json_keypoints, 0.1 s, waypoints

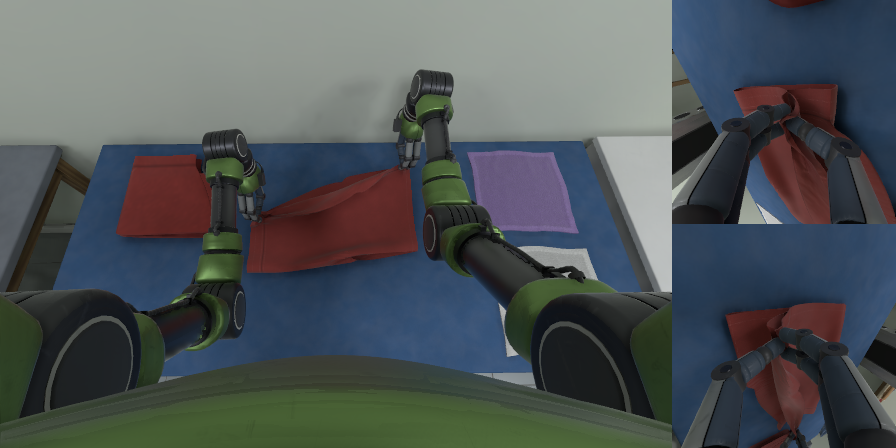R 614 -193 883, -47 0 -88, -85 -26 45, 0, tips 0 -7 144, 12 3 146, -12 2 146. L 467 221 848, -53 0 -85, 82 -26 -51, 0, tips 0 10 144, 12 -2 147, -12 -3 146. Base. Head 0 66. Camera 94 0 1643, 40 0 -92, 0 -100 0
{"right": {"points": [669.9, -193.1, 989.0, 622.3, -190.7, 878.4, 605.3, -196.0, 887.5], "thumb": [0.0, -7.4, 144.2], "index": [11.5, 3.2, 146.4], "middle": [-11.5, 2.2, 145.6]}, "left": {"points": [530.2, 221.5, 950.4, 475.4, 218.4, 843.2, 458.9, 223.6, 853.3], "thumb": [0.0, 9.8, 143.5], "index": [11.5, -1.7, 146.5], "middle": [-11.5, -3.5, 146.4]}, "base": [0.0, 0.0, 0.000], "head": [0.001, 1.153]}

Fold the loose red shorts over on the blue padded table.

{"right": {"points": [669.6, -193.6, 989.0, 623.0, -191.3, 878.0, 605.9, -196.5, 886.9], "thumb": [0.0, 18.8, 127.8], "index": [11.5, -19.5, 133.5], "middle": [-11.5, -18.4, 134.2]}, "left": {"points": [528.8, 221.6, 950.5, 475.3, 218.6, 842.7, 458.7, 223.7, 852.6], "thumb": [0.0, -14.9, 129.6], "index": [11.5, 20.8, 132.8], "middle": [-11.5, 18.6, 134.2]}, "base": [-0.2, 0.1, 0.000], "head": [-0.001, 1.154]}
